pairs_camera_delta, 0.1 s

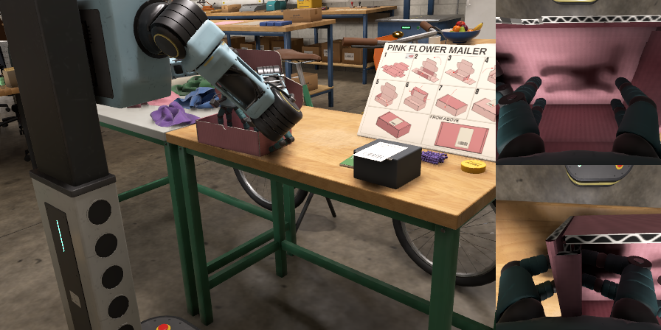R 73 -37 1424, 7 94 34, -72 -19 67, 4, tips 19 -12 107, 19 8 107, -19 8 107, -19 -12 107. L -29 -115 1528, 16 89 42, -72 -19 67, 104, tips 19 60 131, 19 -60 131, -19 -60 131, -19 60 131. Base. Camera 1282, -7 -93 -35

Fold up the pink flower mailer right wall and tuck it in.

R: position x=+1 y=-1 z=+2 rotation rx=+0.3 ry=-0.2 rz=+0.0 grip=-4 thumb thumb_x=+0 thumb_y=+6 thumb_z=-4 index index_x=+0 index_y=-8 index_z=-6 middle middle_x=+0 middle_y=-8 middle_z=-6 ring ring_x=+0 ring_y=+9 ring_z=-7 | L: position x=+1 y=+0 z=+1 rotation rx=+0.1 ry=-0.1 rz=-0.2 grip=-1 thumb thumb_x=+0 thumb_y=+0 thumb_z=+0 index index_x=+0 index_y=+0 index_z=+0 middle middle_x=+0 middle_y=+0 middle_z=+0 ring ring_x=+0 ring_y=-1 ring_z=+0 | base forward=+0 left=+0 turn_left=+0.0
